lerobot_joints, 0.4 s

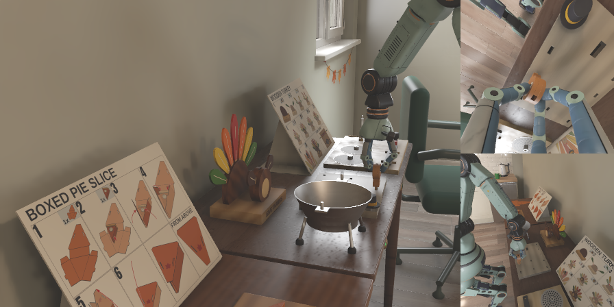R joints 32 7 126 10 38 -41, 294 -191 87, 0 0 -100, 100 4 0, 13, tips 0 -21 146, 7 9 141, -6 9 141. Torso joints 156. Base. Camera 101 1275 560, 39 -88 -28, -92 -40 -3
{"j1.pos": 31.9, "j2.pos": 7.0, "j3.pos": 126.1, "j4.pos": 9.6, "j5.pos": 37.9, "j6.pos": -41.3, "grip.pos": 9, "thumb_x.pos": 0.0, "thumb_y.pos": -21.1, "thumb_z.pos": 145.8, "index_x.pos": 6.5, "index_y.pos": 9.0, "index_z.pos": 140.9, "middle_x.pos": -6.0, "middle_y.pos": 9.0, "middle_z.pos": 141.0, "t1.pos": 156.2, "forward.pos": 0.0, "left.pos": 0.0, "turn_left.pos": 0.0}

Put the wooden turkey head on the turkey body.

{"j1.pos": 32.1, "j2.pos": 4.9, "j3.pos": 125.3, "j4.pos": 9.3, "j5.pos": 40.5, "j6.pos": -40.9, "grip.pos": 0, "thumb_x.pos": 0.0, "thumb_y.pos": 3.4, "thumb_z.pos": 133.3, "index_x.pos": -4.0, "index_y.pos": -6.0, "index_z.pos": 132.3, "middle_x.pos": 4.0, "middle_y.pos": -6.0, "middle_z.pos": 133.1, "t1.pos": 156.2, "forward.pos": 0.0, "left.pos": 0.0, "turn_left.pos": 0.0}
